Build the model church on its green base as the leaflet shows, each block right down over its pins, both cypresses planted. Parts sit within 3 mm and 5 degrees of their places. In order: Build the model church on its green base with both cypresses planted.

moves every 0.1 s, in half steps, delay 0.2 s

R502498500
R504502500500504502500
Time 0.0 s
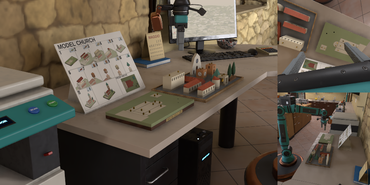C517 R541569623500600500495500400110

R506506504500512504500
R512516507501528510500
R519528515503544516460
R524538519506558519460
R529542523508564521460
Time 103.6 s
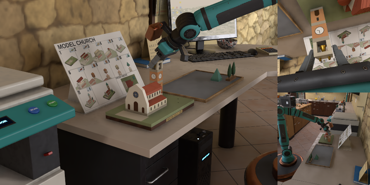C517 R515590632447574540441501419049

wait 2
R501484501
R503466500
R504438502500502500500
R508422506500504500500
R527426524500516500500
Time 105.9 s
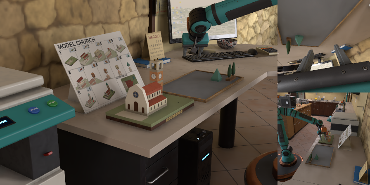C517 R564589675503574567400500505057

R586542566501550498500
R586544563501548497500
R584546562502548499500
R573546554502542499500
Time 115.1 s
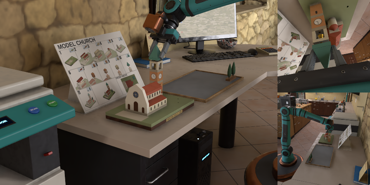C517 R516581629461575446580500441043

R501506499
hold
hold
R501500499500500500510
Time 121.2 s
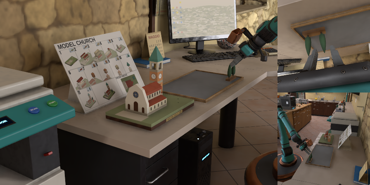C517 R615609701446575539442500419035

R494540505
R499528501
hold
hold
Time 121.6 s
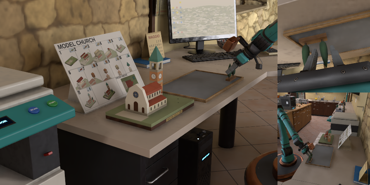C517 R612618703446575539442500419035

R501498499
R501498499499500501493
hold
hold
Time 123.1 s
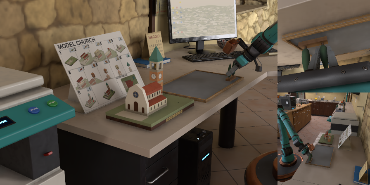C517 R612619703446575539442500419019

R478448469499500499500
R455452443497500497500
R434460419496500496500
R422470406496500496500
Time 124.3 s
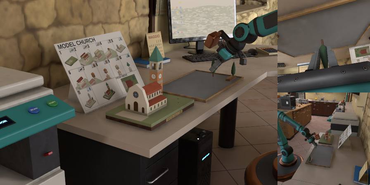C517 R581606667450579537441500419019

R412502397
R410502398500500503500
R409504398501498504500
R411506397501498504500
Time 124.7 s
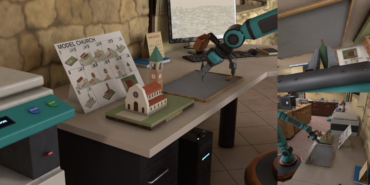C517 R566606650450578537441500420019

R411510397503498506500
R414512400501500507500
R423516411501500507500
R436520426503500506500
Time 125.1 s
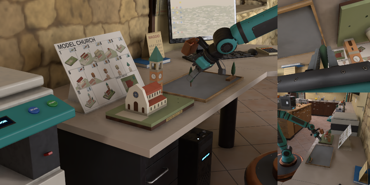C517 R552607634449577538441500419019

R457524450
R476524473
R491516490
hold
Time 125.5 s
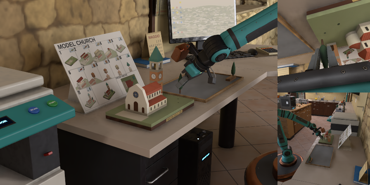C517 R539611620446574540441500420019

R501500499
hold
hold
R501500499
R500504500501498499500
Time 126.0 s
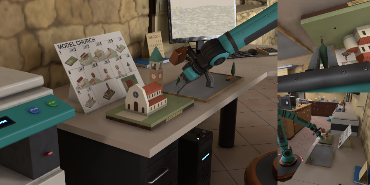C517 R538613619446574540441500419019

R500508500
R501510501
R503510500503500500500
R503510500
R501510499
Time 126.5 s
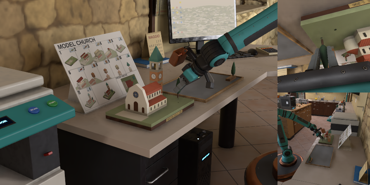C517 R538614619446574540441501419019

R500510500
R500508500
R503508500
R503508500
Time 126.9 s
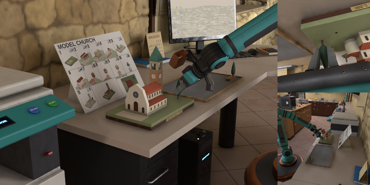C517 R538616619446574540441501419019

hold
hold
hold
R503498500500500500511
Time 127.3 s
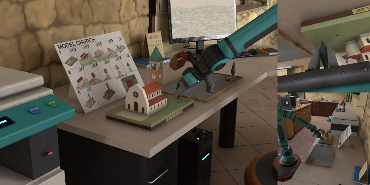C517 R538618619446574540441501419019

hold
hold
hold
hold
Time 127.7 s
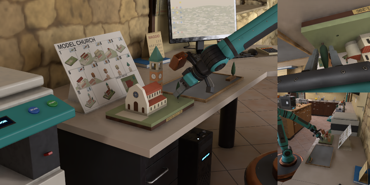C517 R539618619446574540441501419030

hold
R501484499
R503466500
R503434500
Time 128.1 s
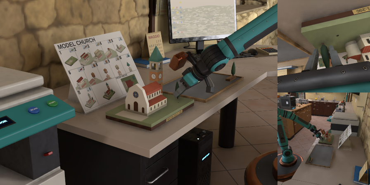C517 R538618619446574540441502419030

R504410502
R507402505
R516410515499500499500
R539432538497500497500
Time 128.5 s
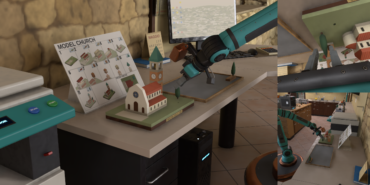C517 R539604620446574540441501419030

R564452560496500496500
R584468580
R594480588497500497505
R596488591499500496500
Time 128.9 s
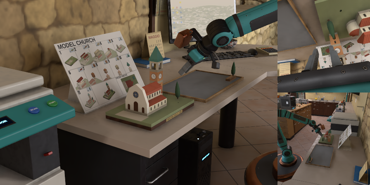C517 R548595629448576539442501419030

R596492591498502494500
R597494593
R597498593
R596498592499500498500
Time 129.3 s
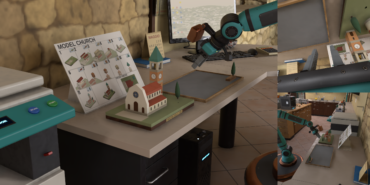C517 R564593644449578537442501419035

R595500590
R593500591
R594504591
R591504590
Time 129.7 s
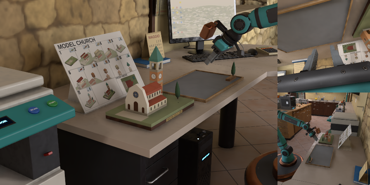C517 R579593658449578536442500419035

R593504589
R591506590
R592506592503502500500
R592508592501502502500
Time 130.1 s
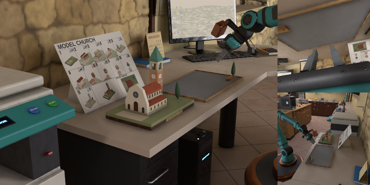C517 R596594676449578536442500418035

R594510593503502503500
R595512595503502503500
R595516595504502505500
R589518587
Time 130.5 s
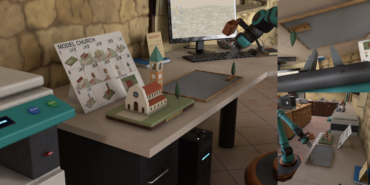C517 R612595691448577537442500419035

R576522574503500503500
R557522556
R537524536503500500500
R521518518
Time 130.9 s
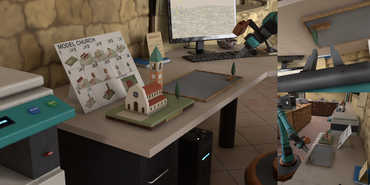C517 R625599705445575538442499419035

hold
R504502502500502500500
R502498499
hold
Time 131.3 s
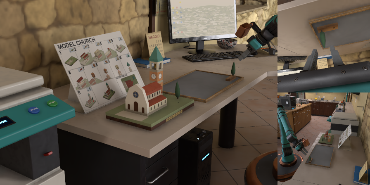C517 R628601707446574539442500419035

R501498499
R499502501
R494510505
R484522512
R475536520
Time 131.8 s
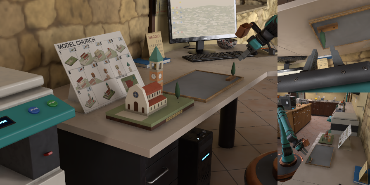C517 R627601708446574539441500419035

R469550522
R469558522
R475560517500500500500
R481558512
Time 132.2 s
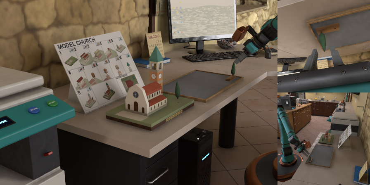C517 R623608711446575539441500419035

R490548506
R497532503500500500500
R500518500
hold
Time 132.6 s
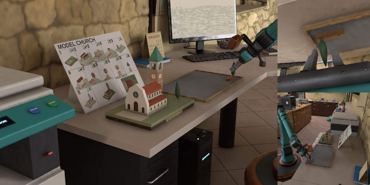C517 R619618713446575539441500419035

hold
R501498499500500500493
hold
hold
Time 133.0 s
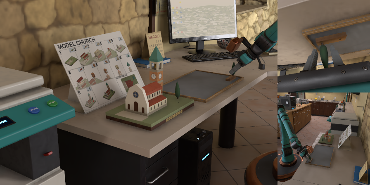C517 R619620713446575539441500419035

hold
R501496499500500500481
hold
hold
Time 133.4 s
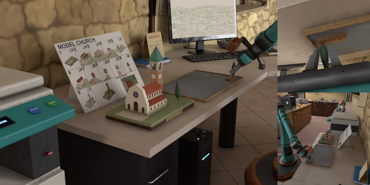C517 R619620713446575539441500419020

hold
R501488499
R501476499
R499460496
R494450490
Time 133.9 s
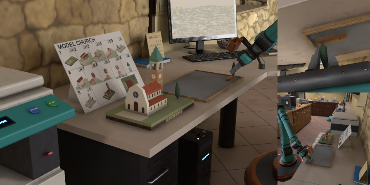C517 R619619714446575539441500419019

R477446465499500499500
R455448438497500497500
R436454413497500497500
R427462399497500497500
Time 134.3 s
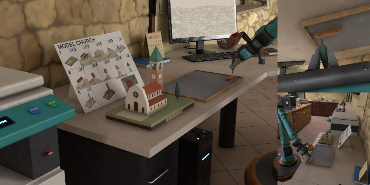C517 R617611710447575539441500419019

R422470395497500497500
R420476392497500497500
R420478392496500498500
R419482392496498498500
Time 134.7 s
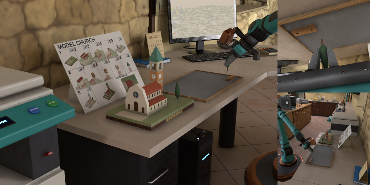C517 R604605693449577538441501420019

R421484394
R419486395
R421486396
R421488396
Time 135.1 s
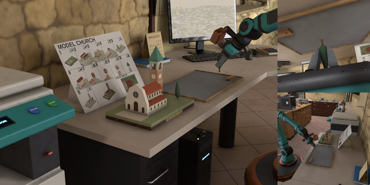C517 R590602675451579537441501419019

R421490396
R420492395499500501500
R418492396
R417494395
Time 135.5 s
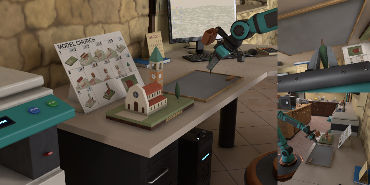C517 R576600657451579537441501419019

R415496393500498503500
R415500391
R415504391501500504500
R415510390501500504500
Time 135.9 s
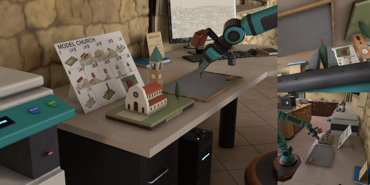C517 R561599639450578538441501420019

R415518394503500506500
R419526396503498506500
R429540410
R445552428501498504500
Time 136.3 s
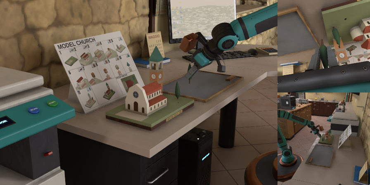C517 R547601620448576539440501420019

R464554454
R483544475
R495528491
hold
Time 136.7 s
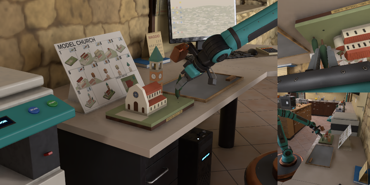C517 R537610608446574540441500419019

hold
hold
hold
R501502501
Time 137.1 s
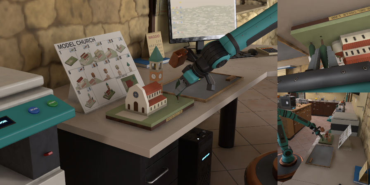C517 R537612608446574539441500419019

R501506501
R500510500501502499500
R501510499
R501510499
R503510500
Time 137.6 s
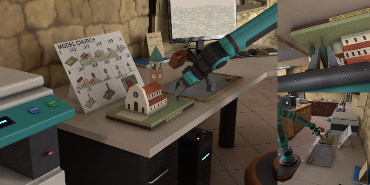C517 R537614608447575540440501420019

R503508500
R503510500
R503508500
R500510500
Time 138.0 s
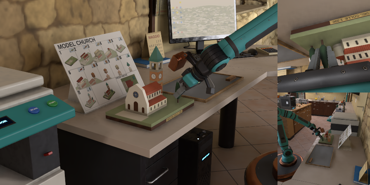C517 R537616608447575540440501420019

R500508500
hold
R503502500
hold
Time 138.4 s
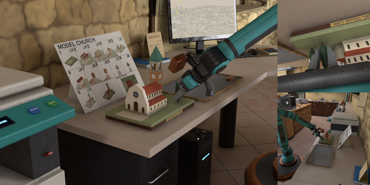C517 R537618608447575540440501420019

hold
R503498500500500500511
hold
R500498500
hold
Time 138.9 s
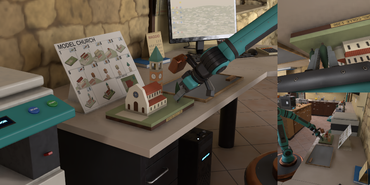C517 R537618608447574540440501420030

hold
hold
hold
hold
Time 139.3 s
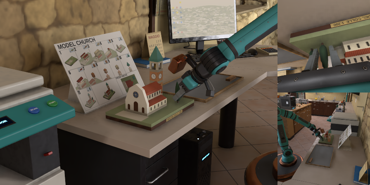C517 R537618608447575540440501420030

hold
R504496499
R509494495
R517492489
